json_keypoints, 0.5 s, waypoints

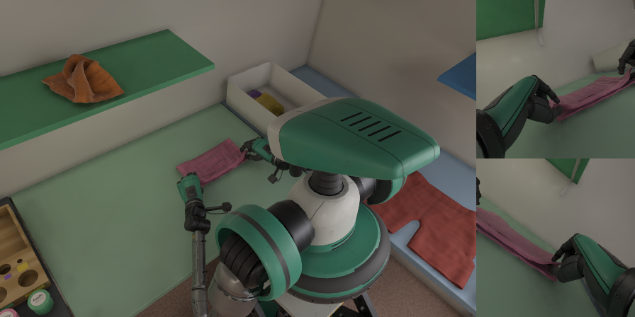R 502 -202 29, 69 15 -71, 70 14 70, 0, tips 15 36 124, 16 58 125, 7 43 72, -10 40 63, -21 39 57. L 499 29 30, 56 -52 -64, -70 11 -70, 0, tips 15 -36 124, 16 -58 125, 6 -44 70, -10 -40 63, -21 -39 57. Base. Camera -160 515 1015, 48 -50 -72, -65 -76 9
{"right": {"points": [419.7, -219.1, 114.3, 495.1, -203.0, 21.8, 509.2, -200.2, 36.0], "thumb": [15.1, 35.5, 123.8], "index": [15.8, 58.1, 125.0], "middle": [6.6, 43.4, 71.7], "ring": [-10.0, 39.9, 62.8], "little": [-21.2, 39.1, 56.5]}, "left": {"points": [431.0, 91.4, 107.1, 491.6, 30.1, 23.0, 505.6, 27.9, 37.0], "thumb": [15.1, -36.3, 123.9], "index": [16.1, -58.3, 125.3], "middle": [6.2, -43.8, 70.3], "ring": [-9.6, -40.1, 63.4], "little": [-21.0, -39.3, 56.6]}, "base": [0.0, 0.0, 0.000]}

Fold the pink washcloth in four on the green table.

{"right": {"points": [414.6, -220.1, 119.1, 485.7, -204.8, 22.3, 508.3, -200.3, 45.1], "thumb": [15.1, 26.4, 124.5], "index": [15.1, 67.1, 125.6], "middle": [6.6, 43.7, 74.7], "ring": [-10.0, 40.3, 66.3], "little": [-20.9, 39.1, 59.0]}, "left": {"points": [425.6, 92.0, 111.0, 481.8, 31.4, 22.5, 504.4, 27.9, 45.1], "thumb": [14.9, -25.8, 124.3], "index": [15.3, -66.9, 125.5], "middle": [6.2, -43.6, 74.4], "ring": [-9.6, -39.9, 66.6], "little": [-21.0, -38.9, 60.1]}, "base": [-0.1, 0.0, 0.000]}
